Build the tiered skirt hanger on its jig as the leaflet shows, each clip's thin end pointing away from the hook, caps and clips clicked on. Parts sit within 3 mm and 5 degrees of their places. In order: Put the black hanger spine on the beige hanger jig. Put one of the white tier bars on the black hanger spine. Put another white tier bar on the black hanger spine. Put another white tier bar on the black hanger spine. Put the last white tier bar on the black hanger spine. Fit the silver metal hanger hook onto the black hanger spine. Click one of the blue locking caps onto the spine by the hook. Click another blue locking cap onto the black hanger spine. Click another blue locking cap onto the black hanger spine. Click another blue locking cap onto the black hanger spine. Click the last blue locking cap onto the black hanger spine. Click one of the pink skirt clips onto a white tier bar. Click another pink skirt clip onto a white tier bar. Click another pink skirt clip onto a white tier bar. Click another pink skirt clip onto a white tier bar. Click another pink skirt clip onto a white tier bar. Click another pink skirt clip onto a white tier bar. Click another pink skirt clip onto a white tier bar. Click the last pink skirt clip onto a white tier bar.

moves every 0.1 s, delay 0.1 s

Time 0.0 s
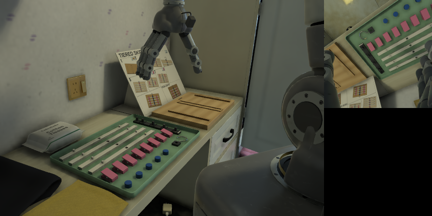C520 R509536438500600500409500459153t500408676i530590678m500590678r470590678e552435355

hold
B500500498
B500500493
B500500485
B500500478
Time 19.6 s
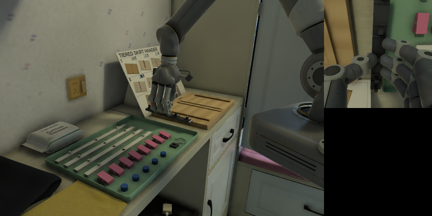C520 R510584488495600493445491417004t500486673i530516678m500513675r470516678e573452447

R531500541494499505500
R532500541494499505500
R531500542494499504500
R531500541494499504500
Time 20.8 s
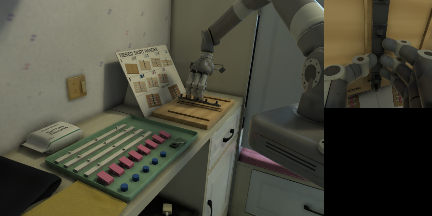C520 R544587533481593470453465419004t500486673i530515678m500513675r470515678e595475476

R500501500
hold
hold
R498499498506500497500
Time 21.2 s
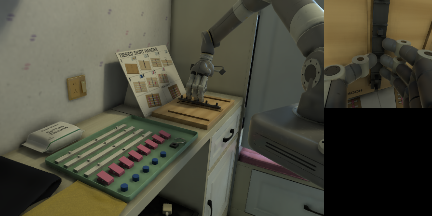C520 R544588533481594470453465419004t500486673i530515678m500513675r470515678e595475476

R497498496511499494500
R497497496508499495500
hold
hold
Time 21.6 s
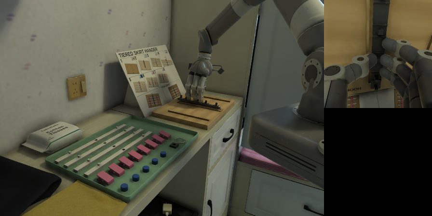C520 R543588532487597480452476416004t500486673i530515678m500513675r470515678e592469471

hold
hold
hold
R500501500
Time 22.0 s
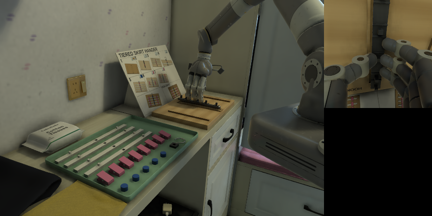C520 R543588532487597480452476416004t500486673i530515678m500513675r470515678e592469471

R500503499500500499500
R500505498501500499500
R500505499
R502502499
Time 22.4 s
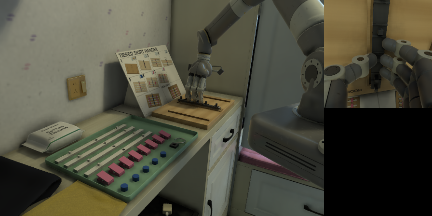C520 R543590532488597481452477415004t500486673i530515678m500513675r470515678e591469472

R504501499
R504501499
R501501500499500499500
R500501501499500498500
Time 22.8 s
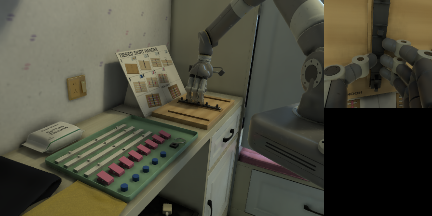C520 R544590532488597481452477415004t500486673i530515678m500513675r470515678e592469471

R501501502501500498500
R501501501503500498500i500499501
R499501499505500497500r500499500
R498501498506500496500
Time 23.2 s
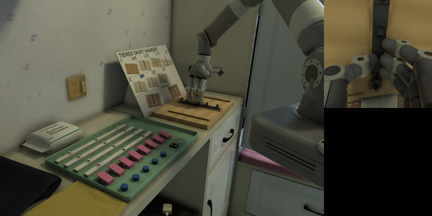C520 R544591532491598483451481415004t500487673i530515678m500514675r470515678e589468470

R498501498506500497500i500499500r500498500
R498501498504500498500r500498500
R499501499i500499499
hold
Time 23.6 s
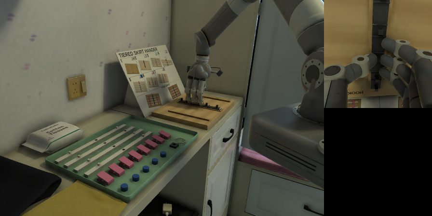C520 R544591532495599490450489414004t500486673i530515678m500514675r470514678e587465468

Rr500501500
Ri500501501
Rt500502499i500500501m500497499
Rt500501500i500499500m500499500r500499500
Rt500498500i500501500m500501500r500501500
Rt500498500i500503500m500502500r500502500
Rt500498500m500502500
hold
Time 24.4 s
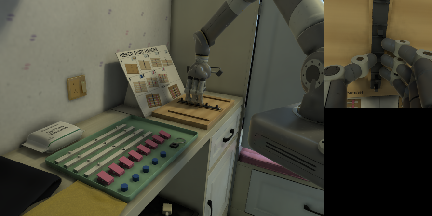C520 R544591532495599491450489414007t500485673i530515678m500515676r470515678e587465468

R500500500m500500499r500502500
R500498500t500499500m500498499r500501500
R499493498m500498500
R496483495
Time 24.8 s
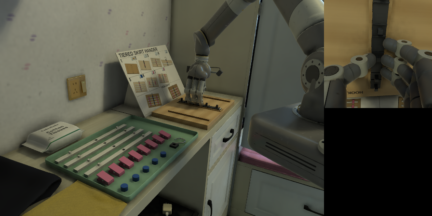C520 R544590531495599490450489414008t500484673i530517678m500515675r470517678e587465467

R491479487500503500500
R482483474501511499500i500502499m500500501r500502500
R476490465501516499500t500497501m500503501r500503500e484480474
R473495462501518499500t500496502i500502500m500504502e483482475
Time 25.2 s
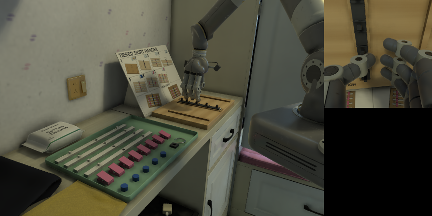C520 R538583523494600492441490420008t500484673i530518678m500514676r470517678e586459461

R473498462500518499500t500496502e485485477
R474499463500518499500t500497502m500503502
R474500462501517499500t500498501m500502501
R474500462501517499500
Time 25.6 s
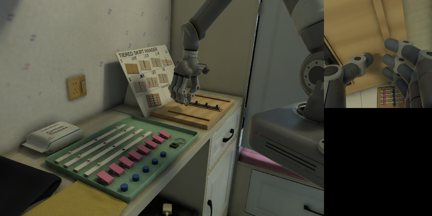C520 R525582504494600496419493442016t500480675i530519678m500519678r470520678e577451448

R474499462500518499500
R474499463500518499500
R474500463500517499500
R473500462500517499500
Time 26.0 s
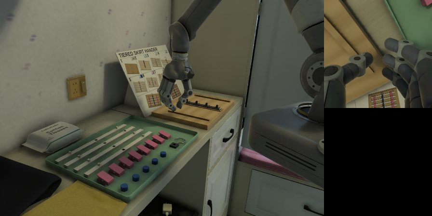C520 R513582487495600498406494466017t500479675i530519678m500519678r470520678e570447438

R474500462500518499500
R474500462500518499500
R473500463500518499500
R474500462500517499500
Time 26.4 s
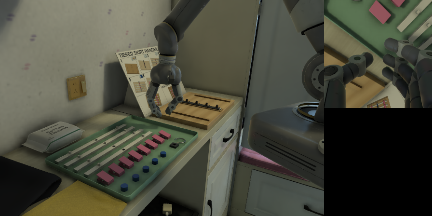C520 R502582472496600499401496491017t500479675i530519678m500519678r470520678e565446431

R474500462500517499500
R474499462500518499500
R474500463499518499500
R473500463499517499500
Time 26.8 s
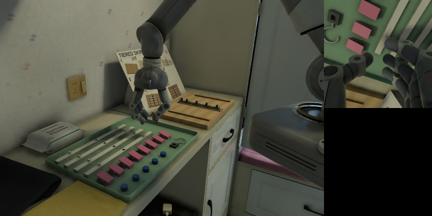C520 R489582453498600500402498522017t500479675i530519678m500519678r470520678e556447421

R473501462500517499500
R474503462500518499500
R476506466499515500500
R481510473499510500500
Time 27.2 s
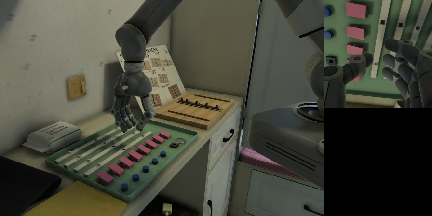C520 R477583437500600500411500546017t500479675i530519678m500519678r470520678e549450413

R488512482500506500500
R494512491
R498509497
R500504500
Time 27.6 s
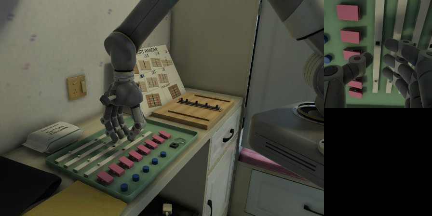C520 R474588431500600500414500551017t500479675i530519678m500519678r470520678e545452411

hold
hold
hold
R500509501
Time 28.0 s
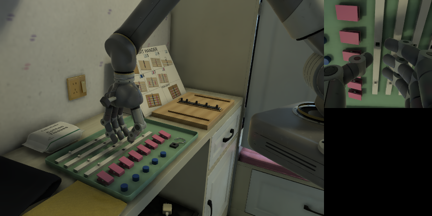C520 R474589431500600500414500551017t500479675i530519678m500519678r470520678e544453411

R501518501
R500517501
R500510501
R500504500
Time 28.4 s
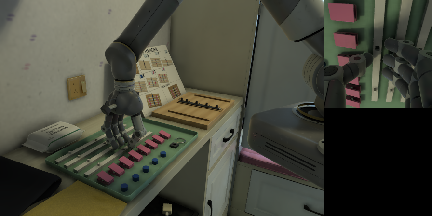C520 R474595432500600500414500551017t500479675i530519678m500519678r470520678e541456412

hold
hold
R501500500
Rt500504501i500497501r500497501
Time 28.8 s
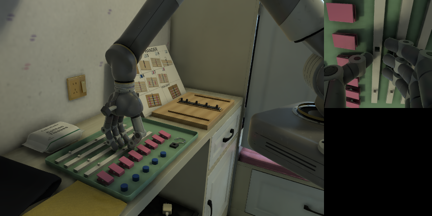C520 R474596432500600500414500551017t500479675i530519678m500519678r470520678e541456412

Rt500509497i500495499r500495499
Rt500509497i500495499
Rt500510496i500494498r500494498
Rt500509497i500495499r500495499
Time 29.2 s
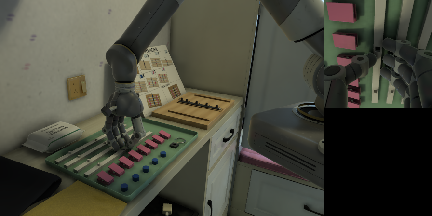C520 R474596432500600500414500551010t500486674i530515677m500519678r470515677e541456412

Ri500495499
Rt500507498i500495499r500495499
Ri500495499r500495499
Ri500494498r500495498
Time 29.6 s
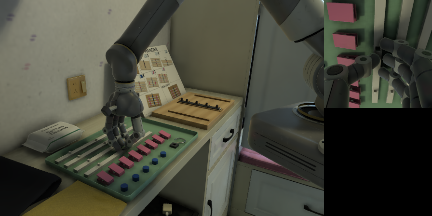C520 R474595432499600500414500551005t500491672i530511677m500519678r470511677e541456412

Rt500506498i500494497r500494498
Ri500494497
R500501500i500494497r500494497
hold
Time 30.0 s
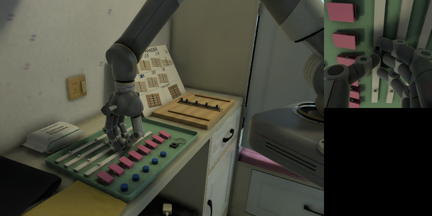C520 R474595432499600500414500551005t500491673i530509676m500519678r470509676e541456412

R500500500
R500498500
R500494500
R501484501
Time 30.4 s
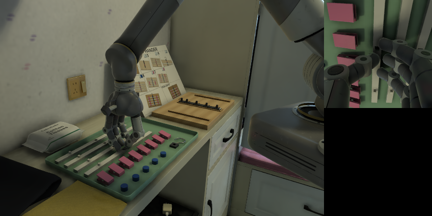C520 R474595432500600500414500551005t500491674i530509676m500519678r470509676e541455412

R504476504
R514472513
R524473523499501499500
R532482530
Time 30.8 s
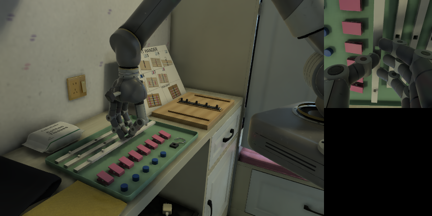C520 R480583437500600500414500551005t500491674i530509676m500519678r470509676e550448413

R535491535e519489507
R536497535e516492508
R536499535
R536500536
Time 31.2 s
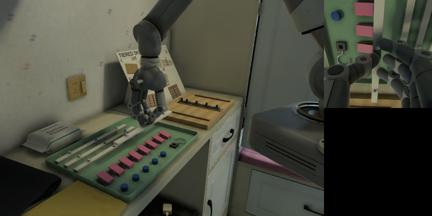C520 R496581453500600499414500551005t500491674i530509676m500519678r470509676e559444417

R536500536
R536500535500500499500
R537500535
R536500535
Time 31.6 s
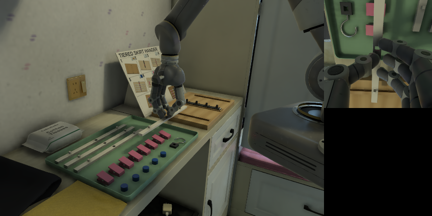C520 R510581467500600499414501551005t500491674i530509676m500519678r470509676e564443421

R536500535500500499500
R536500535
R536500535
R536500535
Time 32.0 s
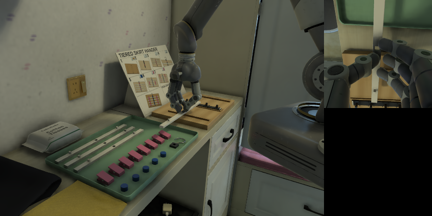C520 R528581485501600499414501551005t500491674i530509676m500519678r470509676e571443429

R536500535
R536499535500500499500
R536499535
R536500535
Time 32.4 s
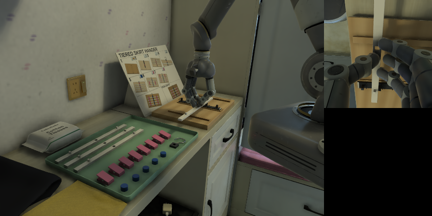C520 R545580501502600498414502551005t500491674i530509676m500519678r470509676e575444436

R536500535
R536501535
R535502534
R528502528
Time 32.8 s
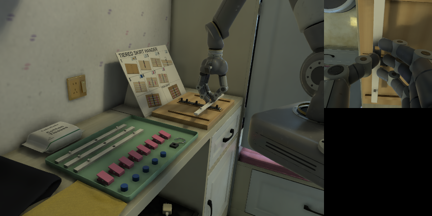C520 R559581514502600498414502551005t500491674i530509676m500519678r470509676e579447443

R521503520
R512506511
R505508505
hold
